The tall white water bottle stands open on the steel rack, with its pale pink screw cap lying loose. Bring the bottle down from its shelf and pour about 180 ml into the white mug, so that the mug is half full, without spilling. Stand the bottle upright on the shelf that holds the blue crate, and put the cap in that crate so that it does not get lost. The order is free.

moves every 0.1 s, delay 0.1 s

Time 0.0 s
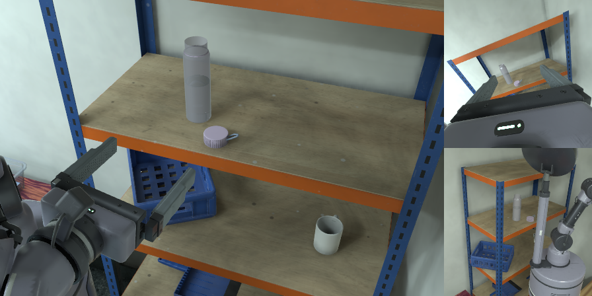C538 R477601374539507592591512460110e412562373

hold
R501503505498498500500
R502507512494496500500
R503511520490493500500
R504515526487491500500
R505517529486490500500
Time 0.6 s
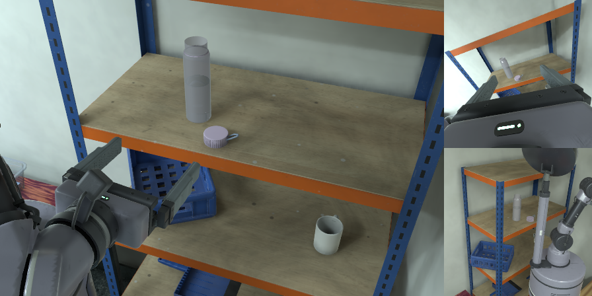C538 R478605381532517593594508467110e413562376

R507519529486489499500
R508520531486489499500
R508521533485489500500
R508522536486489500500
R509523539487489500500
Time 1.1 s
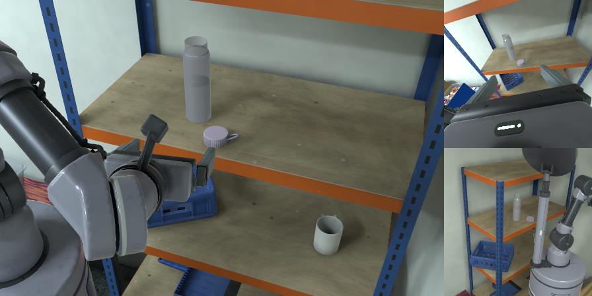C538 R482616399512542590599501487110e415560383

R509524541487488500500
R509524542488488499500
R510524543489488499500
R510523543490488498500
R511523543490488498500
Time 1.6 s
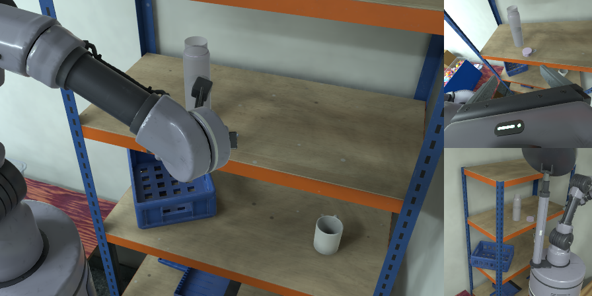C538 R488629423491561579599500511110e421561391

R511523543491489498500
R511523543492489497500
R511523543493489497500
R510523543494490498500
R509524543494491498500
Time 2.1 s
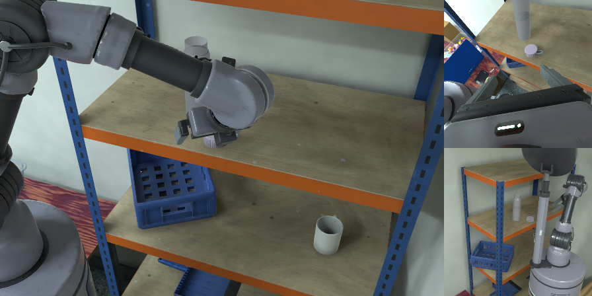C538 R494642447477573564594500534110e433565400

R508525543495491497500
R507525543496491497500
R507526543496492498500
R507526543497493498500
R506524538498494497500
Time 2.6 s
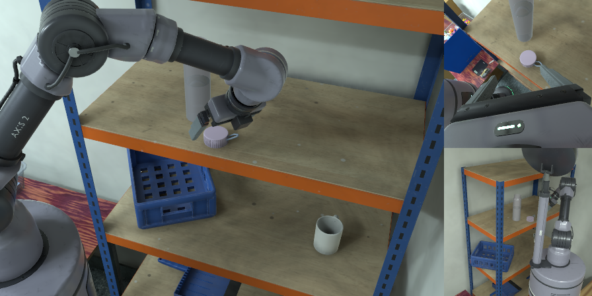C538 R498656471469580551586501550110e446574414

R505520530498496497500
R503512520499498498500
R501506509
R501503502
hold
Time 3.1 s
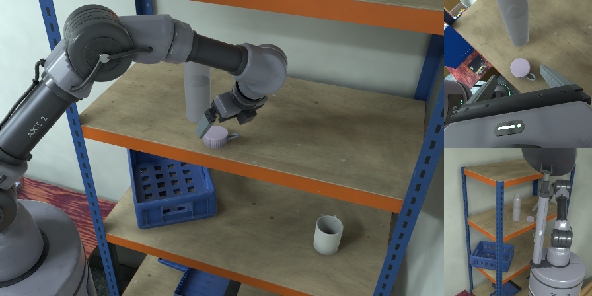C538 R500664483468582547583500556110e452581423

R500500500
hold
hold
R499505503
R497512508
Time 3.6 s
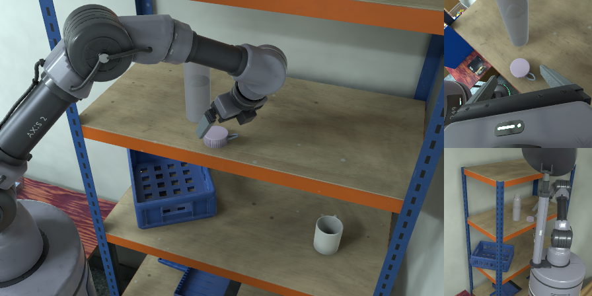C538 R500664483469582548583500555110e452581423

R496518512
R495520513
R494519511
R494516508
R496512507
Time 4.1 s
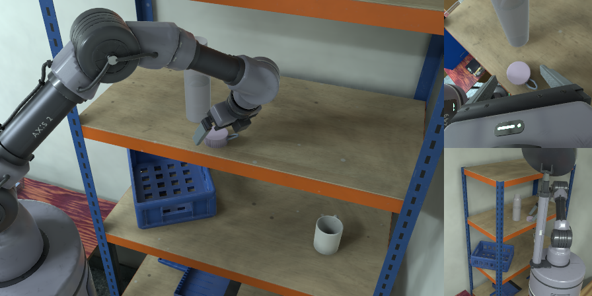C538 R497674489468582547583500555110e453584426

R497509506
R498506504
hold
hold
R500500499500500500460
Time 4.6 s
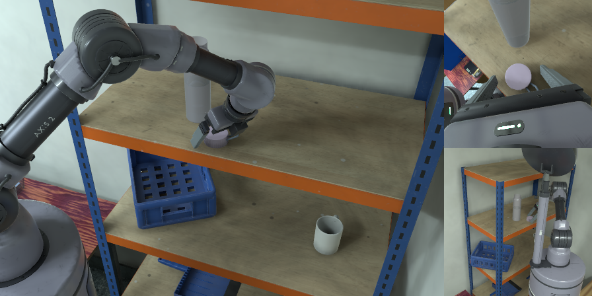C538 R496677491468582547583500555110e453585428

R500500500500500500460
R500500500500500500460
hold
R500500500500500500460
R500500500500500500460
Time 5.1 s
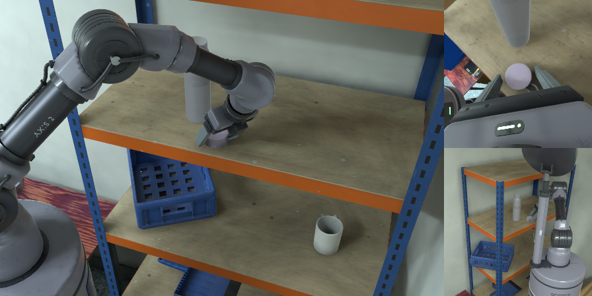C538 R496677491468582548583500555074e453585428

R500500500500500500460
R500500500500500500490
R500500500500500500490
R500500500500500500490
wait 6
R499491500
R497480499
R491472495500501500500
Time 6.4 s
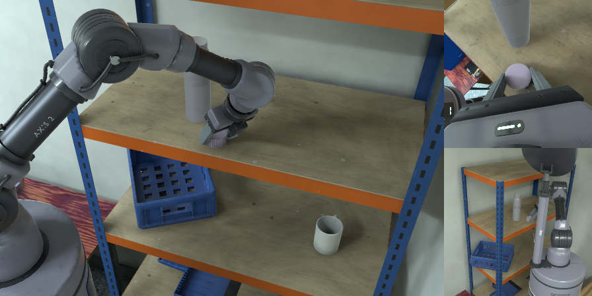C538 R496676491468582548583500555061e453585428

R484468491
R476467487500502501500
R469468483
R464470480499502501500
R461473479499502501500
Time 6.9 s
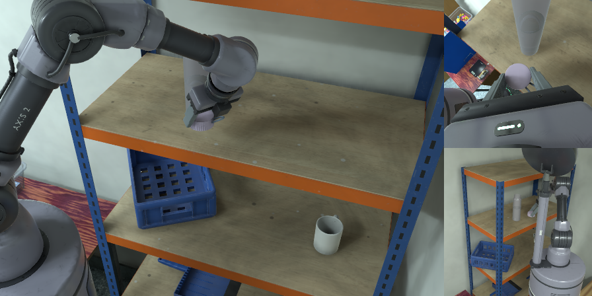C538 R485659486471582549585499552061e439571421

R460474480500502502500
R460474481500502502500
R461474481501502502500
R463474482501502503500
R470479486501502503500
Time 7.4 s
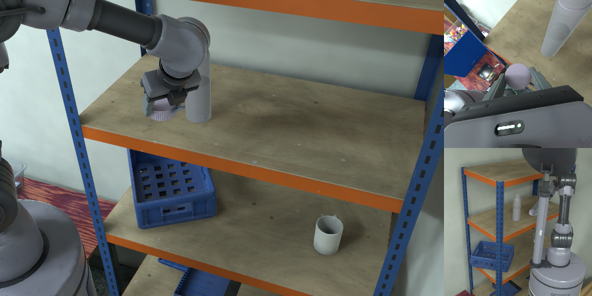C538 R464644475473581552588499547061e415559409

R479485491501501503500
R490492496
hold
hold
hold
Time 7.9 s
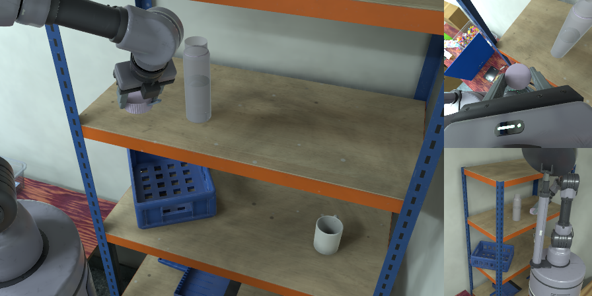C538 R454637470472580554589501545061e404557404

hold
R500502500
R500505501e500505500
R500508501e500509500
R500510500e499512500
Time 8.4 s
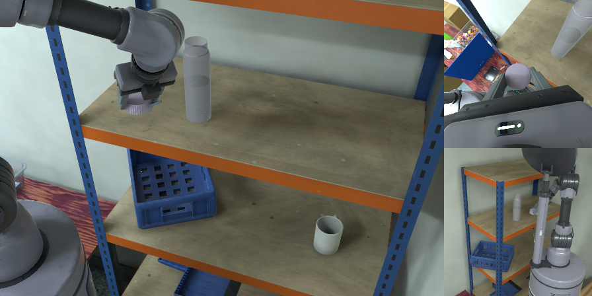C538 R454638470471579554589502545061e405558404

R500513499e500514500
R500517500e500517500
R500520500e500519500
R500523500e501520500
R500525500e502520501
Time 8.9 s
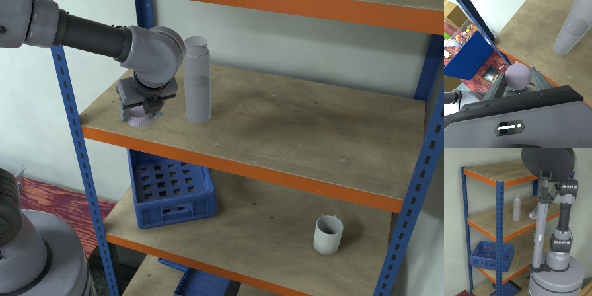C538 R454647470471579554589502545061e405566404

R500523500e501520501
R500519500e499520500
R500519500e499520500
R500520500e500520500
R500520500e500520500
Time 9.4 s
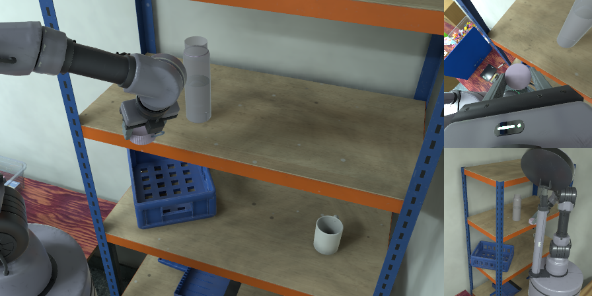C538 R454659470471579554589502545061e405577404

R500520500e500520500
R500519500e500520500
R500520500e500520500
R500520500e500520500
R500520500e500520500
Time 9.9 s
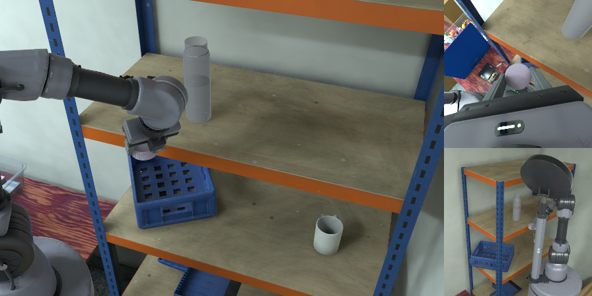C538 R454671470471579554589502545061e405589404

R500519500e500520500
R500519500e500520500
R500519500e500520500
R500521500e500520500
R500521500e500520500
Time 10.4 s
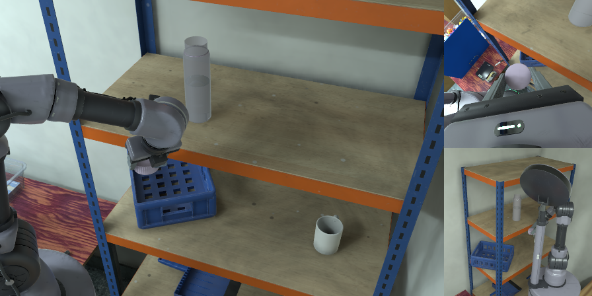C538 R454682470471579554589502545061e405600404

R500519500e500520500
R500519500e500520500
R500519500e500520500
R500521500e500520500
R500520500e500520500
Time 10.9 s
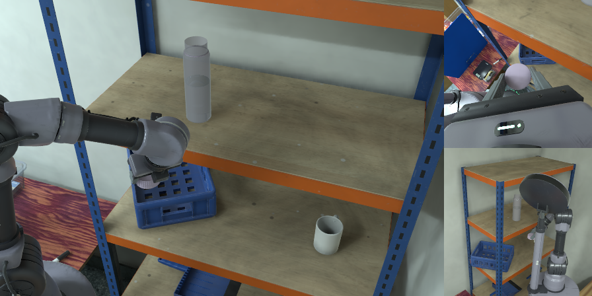C538 R454693470471579554589502545061e405611404

R500519500e500520500
R500520500e500520500
R500520500e500520500
R500520500e500520500
R500520500e500520500
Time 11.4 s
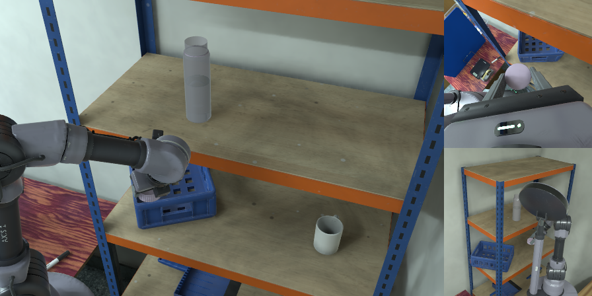C538 R454704470471579554589502545061e405622404

R500519500e500520500
R500519500e500520500
R500521500e500520500
R500520500e500520500
R500520500e500520500
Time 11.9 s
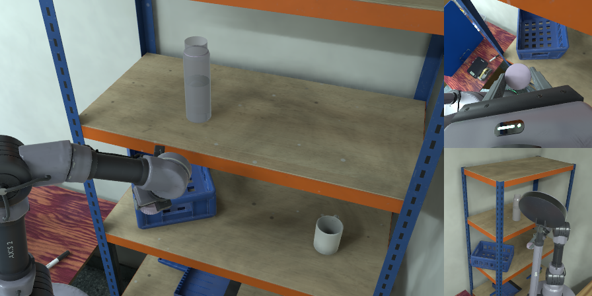C538 R454716470471579554589502545061e405634404

R500520500e500520500
R500520500e500520500
R500519500e500520500
R500519500e500520500
R500519500e500520500
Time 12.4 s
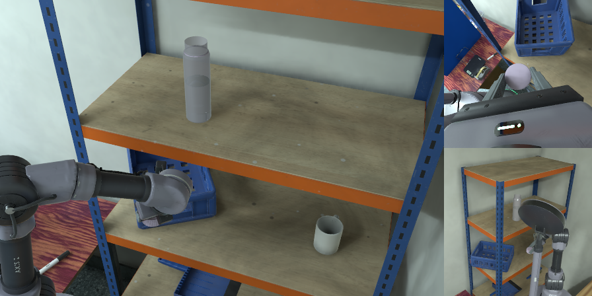C538 R454727470471579554589502545061e405645404

R500518500e499520500
R500515500e498520499
R500512500e499516499
R500509500e500510500
R500506500e500505500
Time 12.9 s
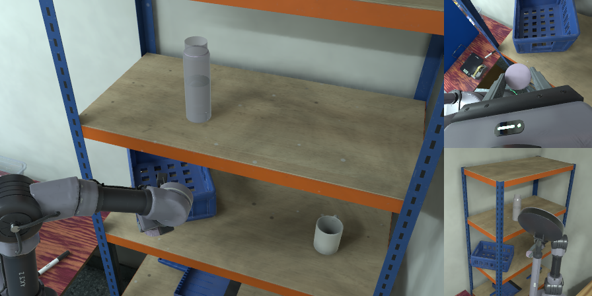C538 R454736470472580554589502545061e404655404

hold
hold
hold
hold
R500502500
R500508500e500508500
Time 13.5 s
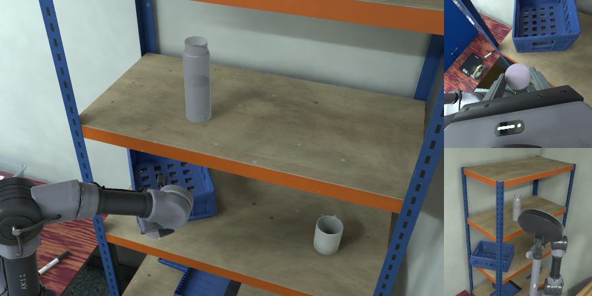C538 R454737470472579554589502545061e405657404

R500515500e500516500
R500521500e500520500
R500526500e502520501
R500524500e501520501
R500521500e500520500
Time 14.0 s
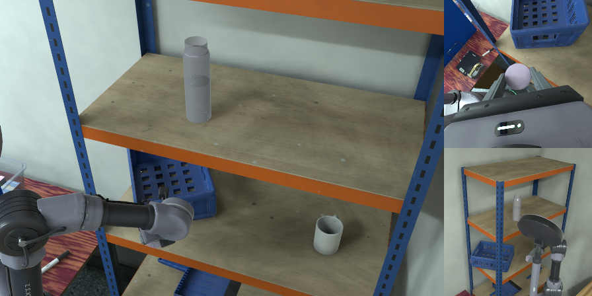C538 R454748470471579554589502545061e405665404

R500519499e499520500
R500519500e500520500
R500519500e500520500
R500520500e500520500
R500517500e499520500
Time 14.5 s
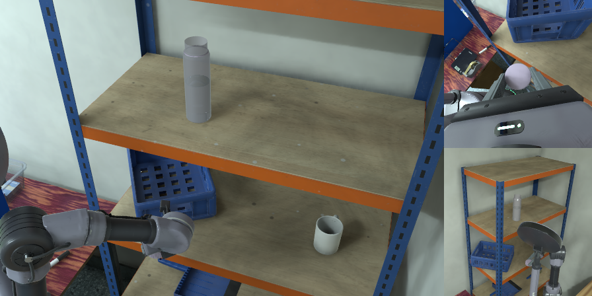C538 R454759470471579554589502545061e405676404

R500510500e498516499
R500503500
hold
hold
hold
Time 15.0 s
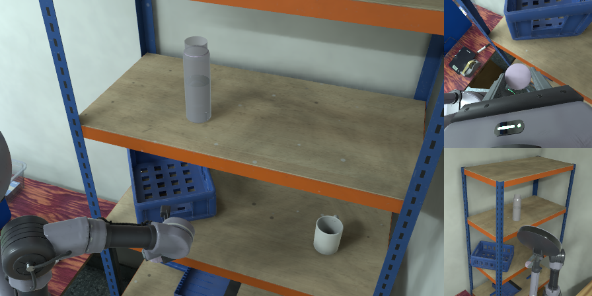C538 R454763470472579554589502545061e404682404

hold
R498496513501500501500
R497491528503501501500
R496486540506501502500
R494482546509501503500
R494478549511502503500
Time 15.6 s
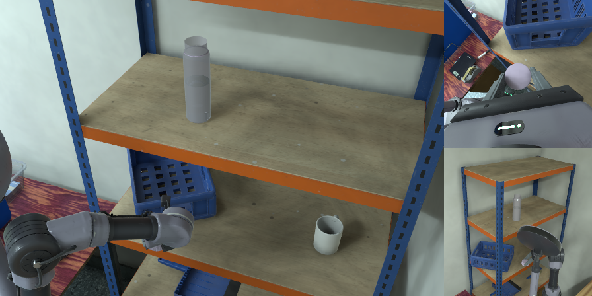C538 R453759481470577557589502545061e406683406

R494475550513502503500
R494474549514502504500
R494476549513502505500
R495482551512502504500
R496490552510502503500
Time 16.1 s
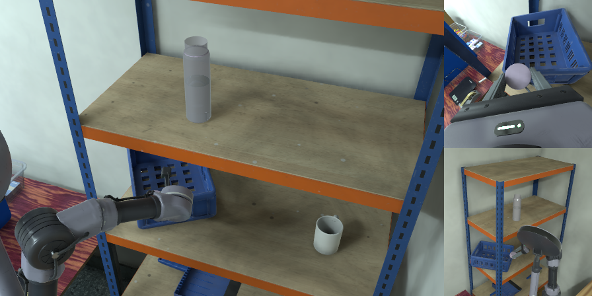C538 R449746508467562571590499543061e411684412

R498501552508503502500
R500509551
R499516549501503500500
R498521548499503499500
R496523547496502499500
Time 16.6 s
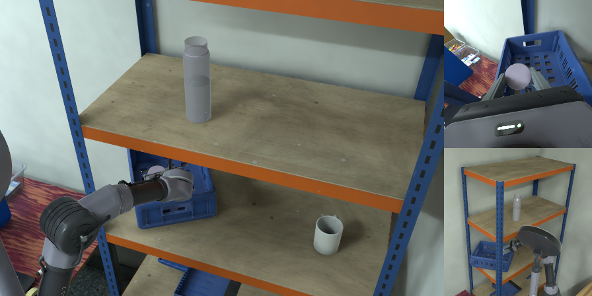C538 R448748537467554578592499540061e419689427

R496524546493501499500
R499524546491501497500
R502524546491502496500
R504525545492504495500
R505526544493505495500
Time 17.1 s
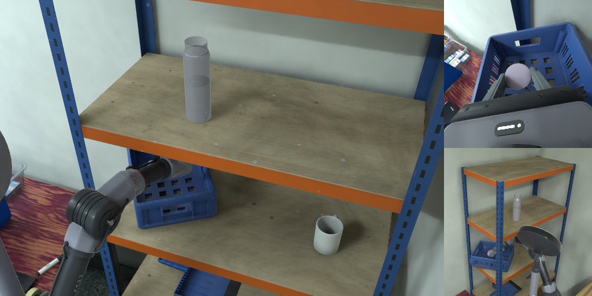C538 R447761562470566569592501539061e425703449

R504526538495504496500
R503525530497503497500
R502521521498502498500
R500518515498501499500
R499514510
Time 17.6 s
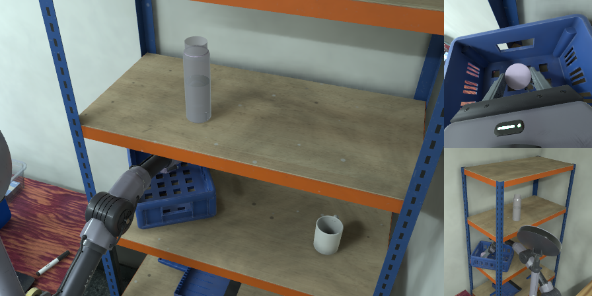C538 R448775580478574563594500534061e428723466

R499510506499501500500
R499505503
hold
R500501500
hold
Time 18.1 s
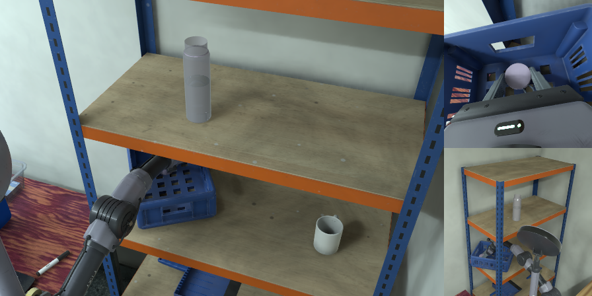C538 R448780584479576562595500533060e428729470

R500500500500500500528
hold
hold
hold
hold
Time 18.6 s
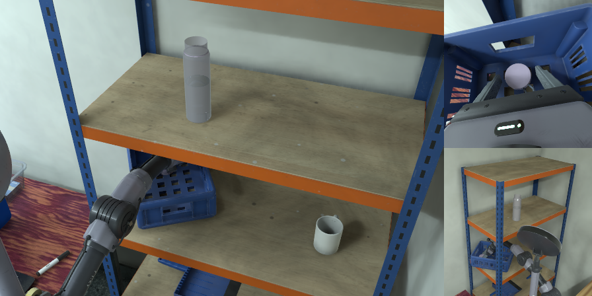C538 R448780584479576562595500533088e428728470

hold
R501491493501500500500
R502481485503501501500
R502472476505501502500
R502470469505502502500
R502471462506503503500
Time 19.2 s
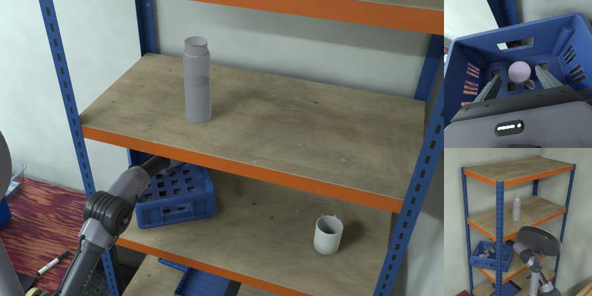C538 R448772578478572566595500532088e427717462

R501473457506504503500
R502476454505505503500
R503479453505505503500
R503481453506506503500
R503482453506507502500
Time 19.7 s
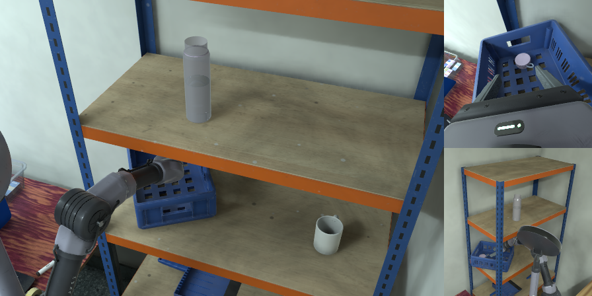C538 R450758554481562576597501523088e420694438

R502483452505507502500
R501483452505507501500
R501482453505507500500
R501479454504507500500
R502475456504507500500
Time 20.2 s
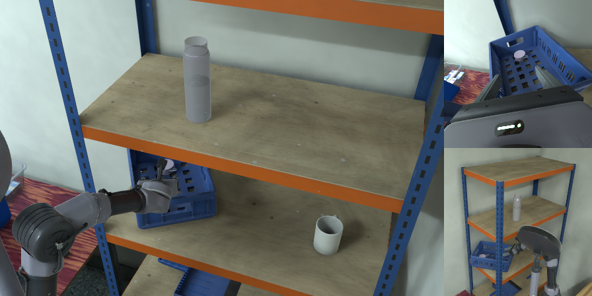C538 R451748527492552585600501508088e407683414

R502472458504507500500
R502468460503507500500
R502465462502507500500
R502463465502507500500
R502461467502507500500
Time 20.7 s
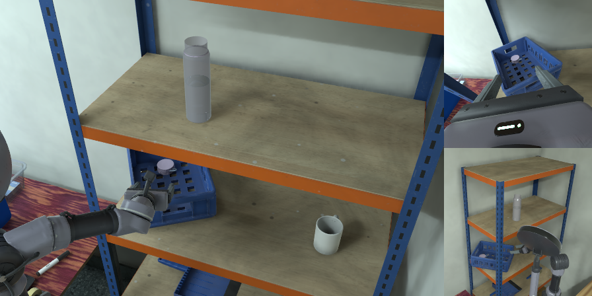C538 R452732503505545589600501494088e388682394

R503459468502507500500
R504457470502508499522
R504455472502508499500
R505454474502508499500
R508453478502508499500
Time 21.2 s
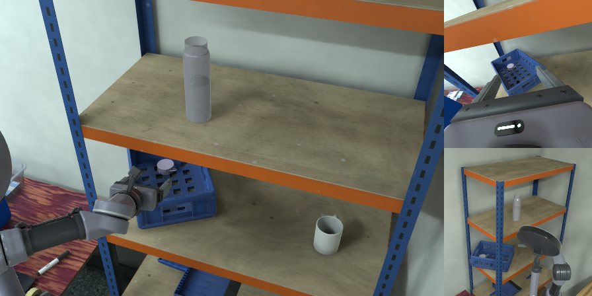C538 R453709486518541590598501480103e370686387

R511451482502507499500
R515450490502506498500
R518450498503505498500
R520451507504504498500
R521453515504502498500
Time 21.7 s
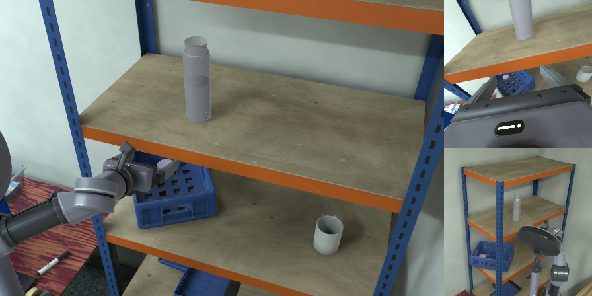C538 R459682478530537588595500468110e370686390

R521457524504501498500
R522462531504501498500
R524466535505502498500
R525469536506503499500
R521475531506503498500
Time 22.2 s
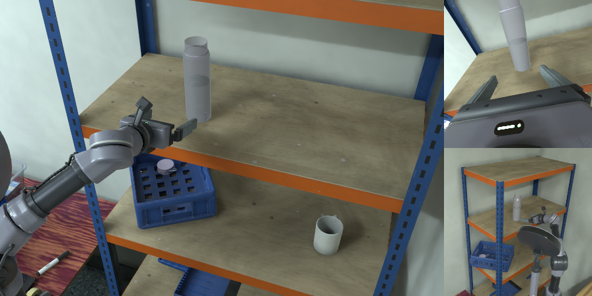C538 R471660491534531589594499465110e390682397

R516481524506502498500
R510487514
R505494507
hold
R500499500501501499500
